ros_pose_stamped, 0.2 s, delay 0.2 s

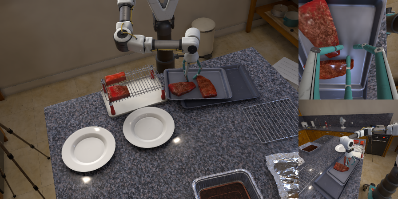R 448 59 37, -2 -3 -100, -81 59 0, 36, tips 0 -24 200, 21 12 199, -21 12 200. Base. Camera 1710 -300 1258, -68 6 -73, 16 98 -7
pose: {position: {x: 0.4484, y: 0.0594, z: 0.0371}, orientation: {x: 0.452, y: -0.892, z: 0.008, w: 0.014}}
gripper: {position: 0.0359}
thumb: {thumb_x: 0.0000, thumb_y: -0.0242, thumb_z: 0.1996}
index: {index_x: 0.0214, index_y: 0.0117, index_z: 0.1991}
middle: {middle_x: -0.0210, middle_y: 0.0124, middle_z: 0.1997}
base: {forward: 0.0000, left: 0.0000, turn_left: 0.000}

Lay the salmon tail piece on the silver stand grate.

pose: {position: {x: 0.4515, y: 0.0831, z: 0.0317}, orientation: {x: 0.458, y: -0.889, z: 0.001, w: 0.006}}
gripper: {position: 0.0367}
thumb: {thumb_x: 0.0000, thumb_y: -0.0254, thumb_z: 0.2000}
index: {index_x: 0.0194, index_y: 0.0127, index_z: 0.2001}
middle: {middle_x: -0.0208, middle_y: 0.0124, middle_z: 0.1998}
base: {forward: 0.0000, left: -0.0001, turn_left: 0.000}
